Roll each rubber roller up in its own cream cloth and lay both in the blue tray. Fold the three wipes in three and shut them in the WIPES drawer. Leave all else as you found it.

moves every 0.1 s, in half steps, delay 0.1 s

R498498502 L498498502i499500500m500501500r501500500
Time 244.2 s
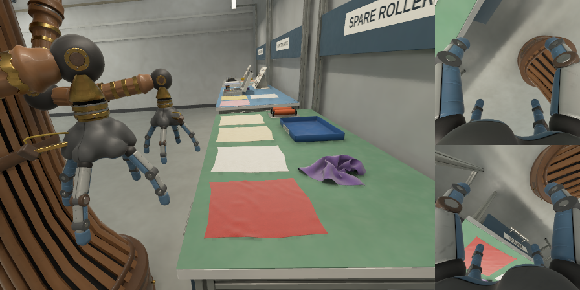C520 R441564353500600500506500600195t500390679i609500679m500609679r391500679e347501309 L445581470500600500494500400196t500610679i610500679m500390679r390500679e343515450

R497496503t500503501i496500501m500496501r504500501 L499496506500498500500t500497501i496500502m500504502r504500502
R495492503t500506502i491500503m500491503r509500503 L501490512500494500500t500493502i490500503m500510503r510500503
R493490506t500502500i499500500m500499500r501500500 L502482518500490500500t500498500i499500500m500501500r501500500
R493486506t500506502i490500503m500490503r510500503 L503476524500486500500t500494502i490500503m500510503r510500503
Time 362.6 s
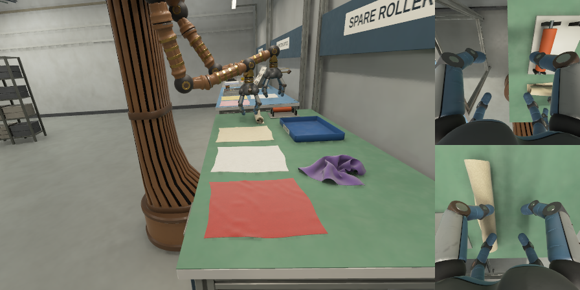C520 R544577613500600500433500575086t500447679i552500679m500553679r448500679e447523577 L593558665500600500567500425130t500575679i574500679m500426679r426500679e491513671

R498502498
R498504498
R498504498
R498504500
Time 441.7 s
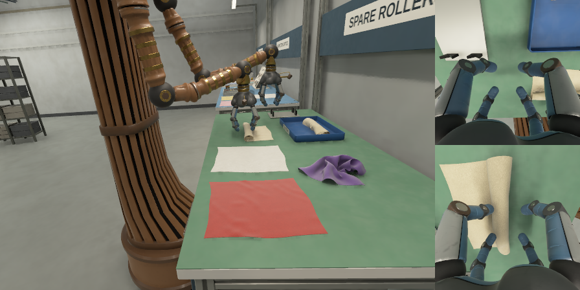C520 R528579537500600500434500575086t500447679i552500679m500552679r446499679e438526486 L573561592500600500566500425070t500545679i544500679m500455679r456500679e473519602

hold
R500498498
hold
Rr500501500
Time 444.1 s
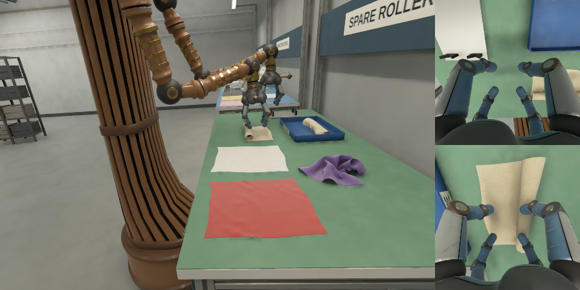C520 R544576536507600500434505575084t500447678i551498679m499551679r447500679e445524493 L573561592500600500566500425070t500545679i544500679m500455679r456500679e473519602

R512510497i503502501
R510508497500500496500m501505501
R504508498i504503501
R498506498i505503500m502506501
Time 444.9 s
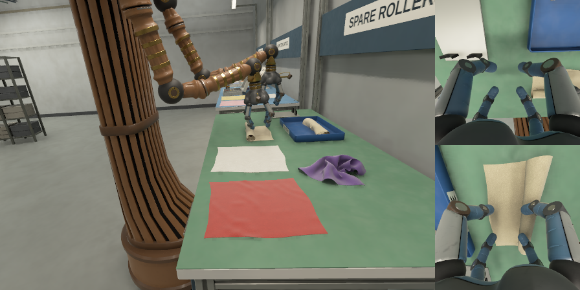C520 R547577536510600500434507574085t500447678i553500678m500552678r447500679e447524494 L573561592500600500566500425070t500545679i544500679m500455679r456500679e473519602

Rm501506502
hold
hold
Rm501506502
Rm501507502
Ri503502502
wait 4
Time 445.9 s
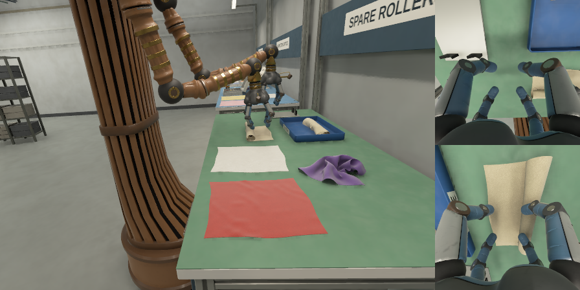C520 R547577536510600500434507574085t500447678i553500679m500552679r447500679e447524494 L573561592500600500566500425070t500545679i544500679m500455679r456500679e473519602

R500498498
R502490498
R498484498m500506501
R488482499i499499499m499500500
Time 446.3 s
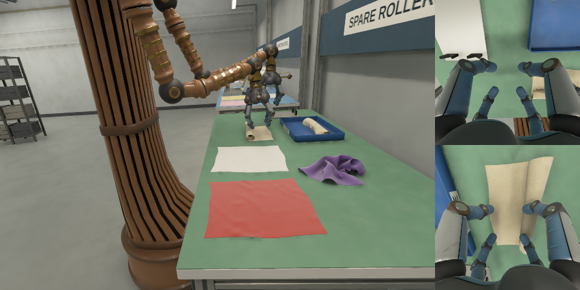C520 R548576536510600499434507574091t500447678i555502680m501558680r447500679e447524494 L574561592500600500566500425070t500545679i544500679m500455679r456500679e473519602

R474488501i498498499m499496499
R466494502i498498499m499494499
R476498499
hold
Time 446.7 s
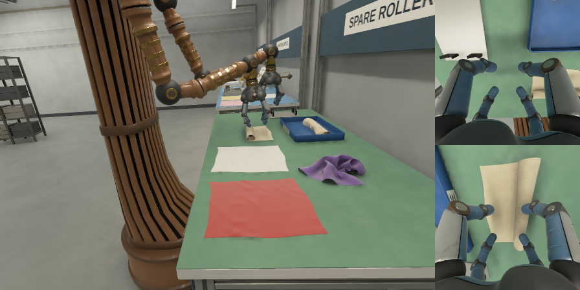C520 R543573536510599499434507574087t500447678i554500679m500554680r447500679e444525492 L573561592500600499566500425070t500545679i544500679m500455679r456500679e473519602

R498500500500500500500
Ri499500500
hold
R496500498
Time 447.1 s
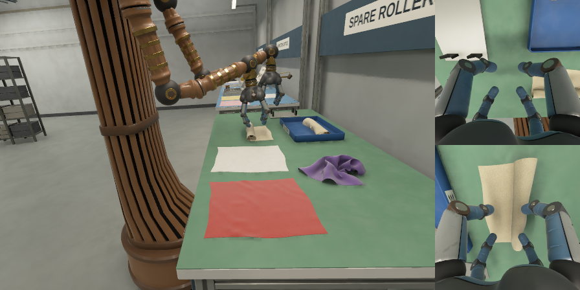C520 R543574536510599499434507575086t500447678i553500679m500553679r447500679e444525491 L574561592500600500566500425070t500545679i544500679m500455679r456500679e473519602

R484502499
R472504499
R480510499
R494516498
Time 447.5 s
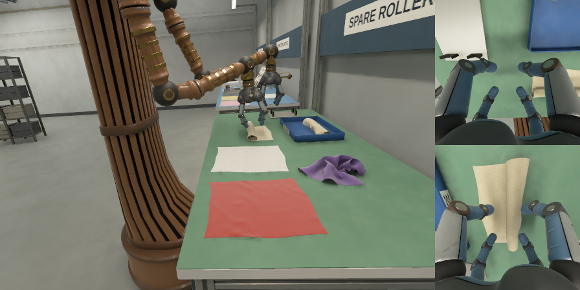C520 R539574536510599499434508574086t500447678i553500679m500553679r447500679e442525489 L573561592500600500566500425070t500545679i544500679m500455679r456500679e473519602

R504516500
R508512500
R512502497
R516496497
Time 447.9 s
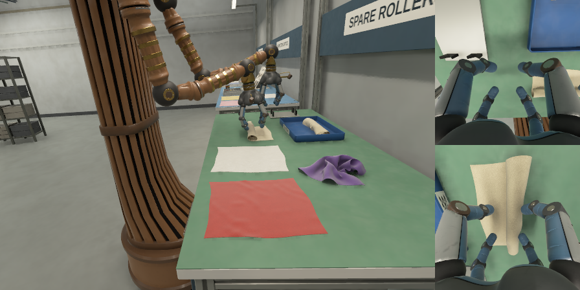C520 R541578536510599499434507574086t500447678i553500679m500553679r447500679e442525489 L574561592500600500566500425070t500545679i544500679m500455679r456500679e473519602

R516494497
R518494497
R520496497
R520496497
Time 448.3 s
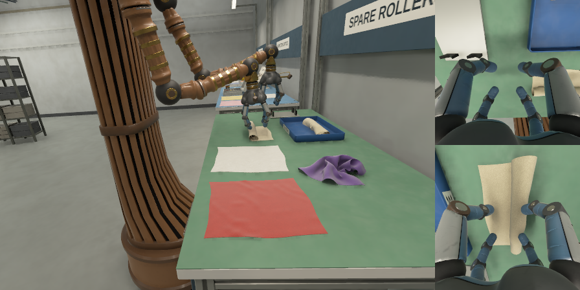C520 R545577536510599499434507574086t500447678i553500679m500553679r447500679e444525492 L573561592500600500566500425070t500545679i544500679m500455679r456500679e473519602

R518498497
R518500497i500500499m500500499
R520500497
R520500497
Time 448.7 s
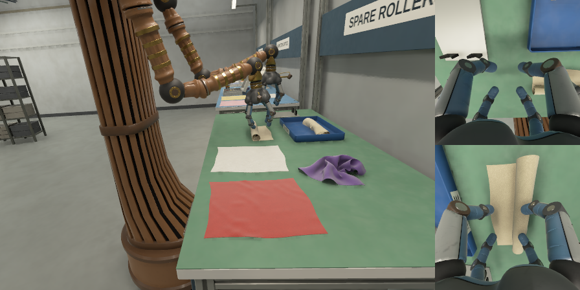C520 R549576536510600499434507574086t500447678i553500679m500553679r447500679e448524494 L573561592500600500566500425070t500545679i544500679m500455679r456500679e473519602

R520502497
R518502497
R518504497
R518506497i500501501m501501501
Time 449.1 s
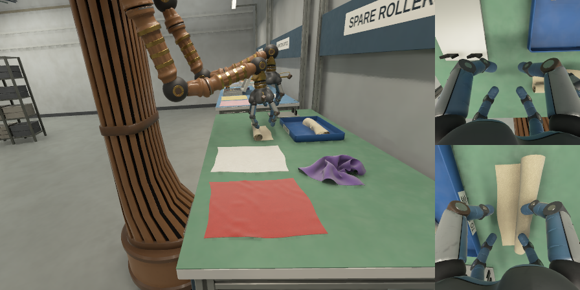C520 R554576535510600499434507574085t500447678i552500678m500552678r447500679e451522496 L573561592500600500566500425070t500545679i544500679m500455679r456500679e473519602

R518506497
R516508497
hold
R500504498
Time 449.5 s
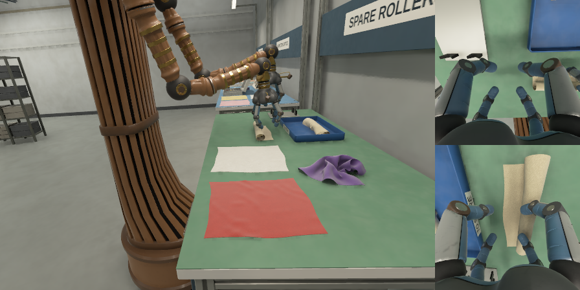C520 R558577535510600500434507575084t500447678i552499679m500551678r447500679e455521498 L573561592500600500566500425070t500545679i544500679m500455679r456500679e473519602

Ri502502501
Rm501503502
hold
R500496498
R502488498i503502501
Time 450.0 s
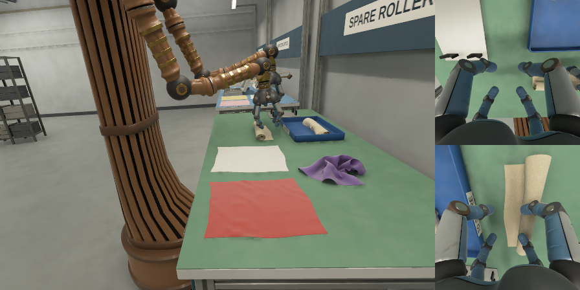C520 R559577535510600500434507575084t500447678i552499679m500551679r447500679e455521498 L573561592500600500566500425070t500545679i544500679m500455679r456500679e473519602

R498484500i502501500m501503500
R488482501i500499499m500500499
R478488501m500499499
R472494501
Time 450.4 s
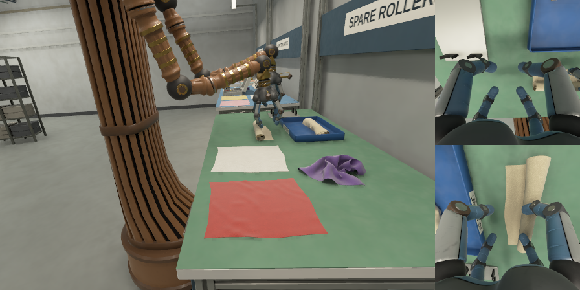C520 R558574535510599499434507575087t500447678i554501679m501554680r447500679e455521498 L574561592500600499566500425070t500545679i544500679m500455679r456500679e473519602

R480498499
hold
hold
hold
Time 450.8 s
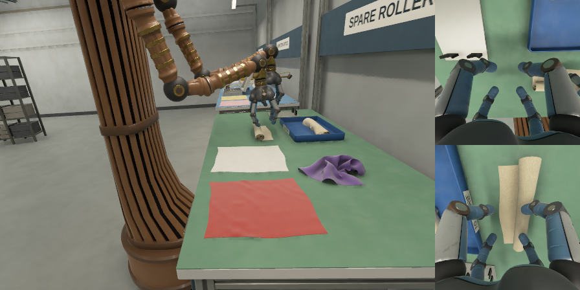C520 R554574535511599499434508574087t500447678i553500679m501554679r447500679e452522497 L573561592500600500566500425070t500545679i544500679m500455679r456500679e473519602

R498498498
R492498498
R472502499
R458506500
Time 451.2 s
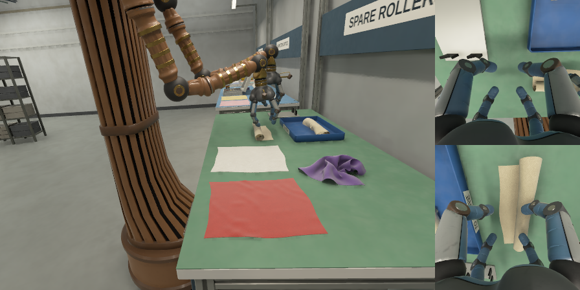C520 R554574535510599499434507575087t500447678i553500679m501554679r447500679e452522497 L574561592500600499566500425070t500545679i544500679m500455679r456500679e473519602

R472512499
R492516500
R504516500
R508510498
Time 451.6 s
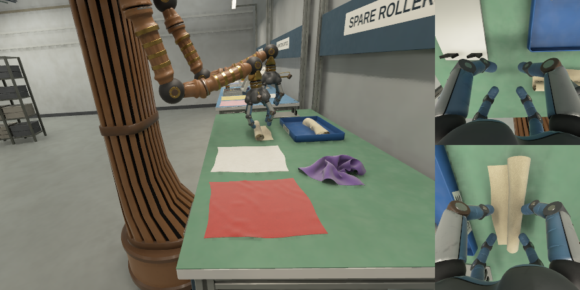C520 R549576536511599499434508575086t500447678i553500679m501554679r447500679e448524494 L573561592500600500566500425070t500545679i544500679m500455679r456500679e473519602

R512502497
R516496497m499499500
R518496497i499500501
R518496497
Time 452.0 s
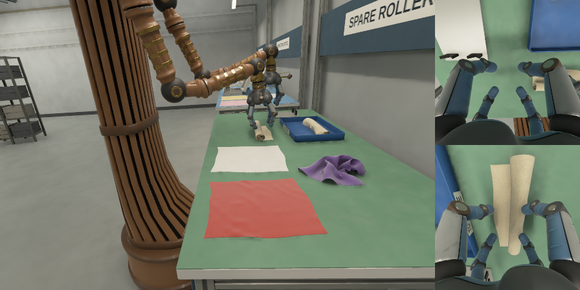C520 R552577536510600499434507575086t500447678i554500678m501553679r447500679e450523495 L573561592500600500566500425070t500545679i544500679m500455679r456500679e473519602

R520498497i499500501
R520500497e513494517
R520500497
R518502497
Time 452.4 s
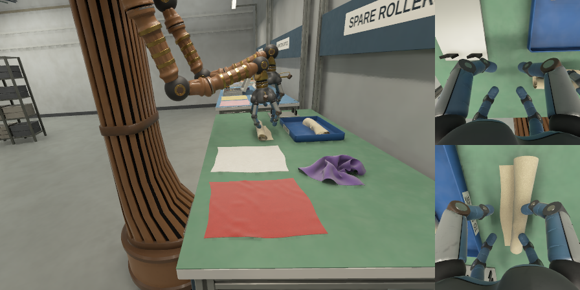C520 R556576535510600499434507575086t500447678i553500679m500553679r447500679e453522498 L573561592500600500566500425070t500545679i544500679m500455679r456500679e473519602

R518502497
R518502497
R518504497
R518504497
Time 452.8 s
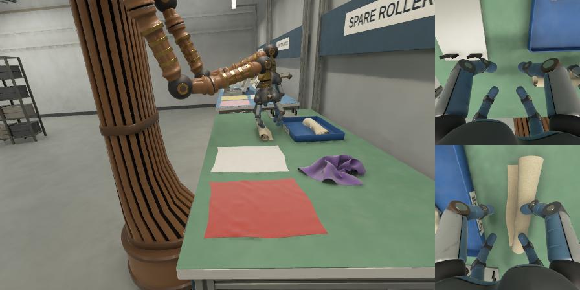C520 R560576535509600499434507574085t500447678i552499679m500552679r447500679e456520500 L573561592500600500566500425070t500545679i544500679m500455679r456500679e473519602

R518504497
R518504497i500502500
R518506497m500502500
R516506497
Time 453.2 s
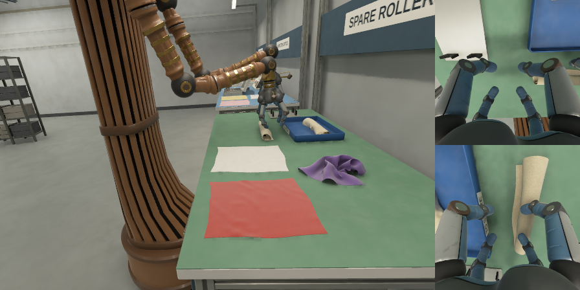C520 R565576535510600499434507574084t500447678i552499679m499551679r447500679e460519502 L573561592500600500566500425070t500545679i544500679m500455679r456500679e473519602

Rm501503501
hold
hold
Ri501501500
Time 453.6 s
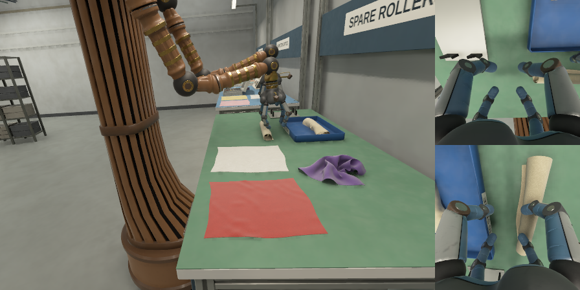C520 R568577534510600499434507575085t500447678i552500679m500552679r447500679e462518503 L574561592500600500566500425070t500545679i544500679m500455679r456500679e473519602

R498500500
R500494500m501503501
R500488498
R496482498i500499500
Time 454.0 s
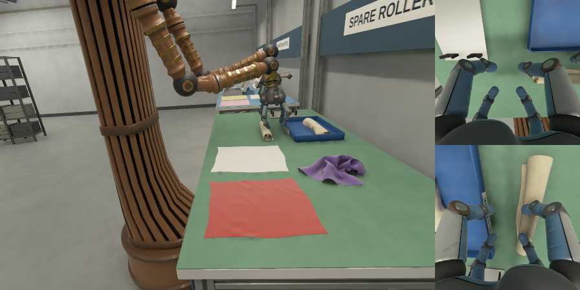C520 R568577535510599499434507574086t500447678i553501679m500553679r447500679e462518503 L573561592500600500566500425070t500545679i544500679m500455679r456500679e473519602

R488482499m500499500
R478486499
R472494499
hold
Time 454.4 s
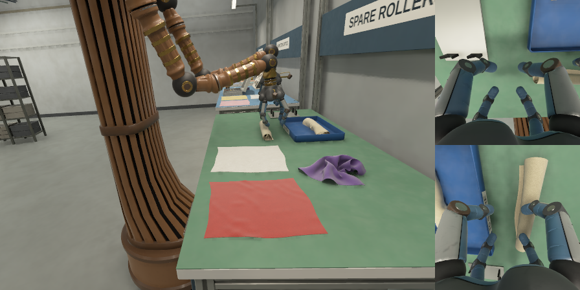C520 R566574535510599499434508574087t500447678i553500679m501554680r447500679e460519502 L574561592500600499566500425070t500545679i544500679m500455679r456500679e473519602

R494500498
hold
hold
hold
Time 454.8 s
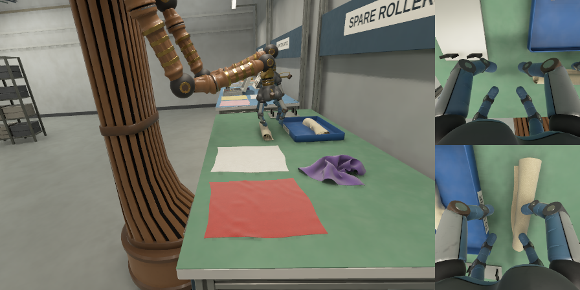C520 R563574535510599499434507574086t500447678i553500679m501553680r447500679e458520501 L573561592500600500566500425070t500545679i544500679m500455679r456500679e473519602

R476500501
R458504502
R468512500
R490516499
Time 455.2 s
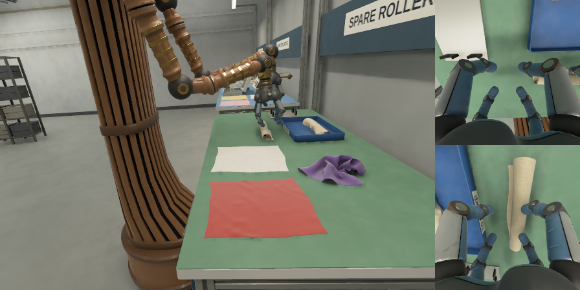C520 R560574535510599499434507575086t500447678i553500679m501553680r447500679e455521499 L574561592500600499566500425070t500545679i544500679m500455679r456500679e473519602

R504516498
R508510498
R510502497
R514500497m499499499
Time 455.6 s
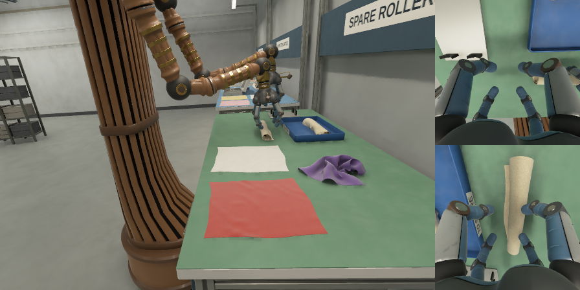C520 R559577535510599499434507575086t500447678i553500679m501553679r447500679e455521499 L573561592500600500566500425070t500545679i544500679m500455679r456500679e473519602

R516500497i499500500
R516500497
R516498497
R516498497
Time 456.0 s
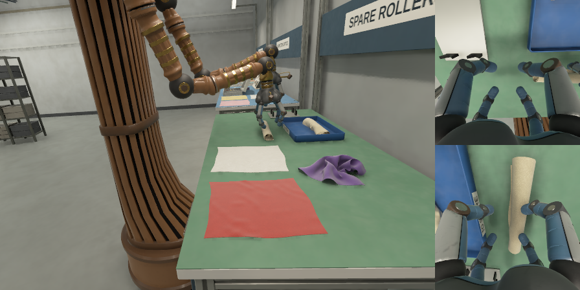C520 R562577535510600499434507575086t500447678i553500678m500553679r447500679e458520501 L573561592500600500566500425070t500545679i544500679m500455679r456500679e473519602

R516500497
R516500497
R516500497i499500501
R516502497
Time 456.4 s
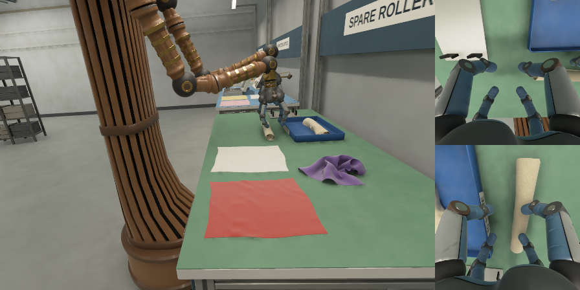C520 R566576535509600499434507574086t500447678i553500678m500553678r447500679e461518502 L573561592500600500566500425070t500545679i544500679m500455679r456500679e473519602

R516502497i500501501
R516504497
R516504497m499500501
R514506497
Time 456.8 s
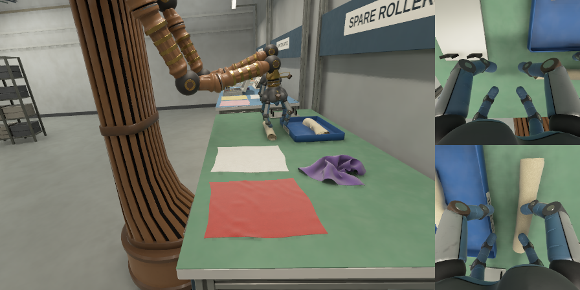C520 R570576534509600499434507574085t500447678i552499679m500552678r447500679e464517503 L573561592500600500566500425070t500545679i544500679m500455679r456500679e473519602

R514506497e511494511
R512506497i501502501
R506506500m501502502
Ri501503500m501503501
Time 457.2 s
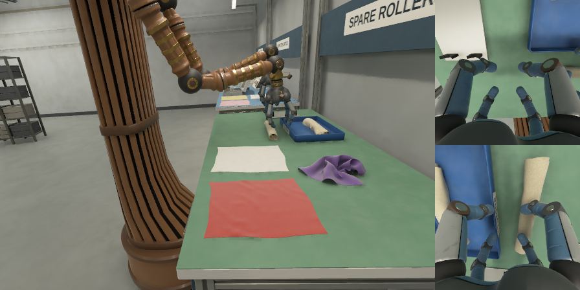C520 R574576534509600500434507574084t500447678i552499679m499551678r447500679e467516505 L573561592500600500566500425070t500545679i544500679m500455679r456500679e473519602

hold
Ri501504500m501504502
Rm501504502
R496502498m501505502
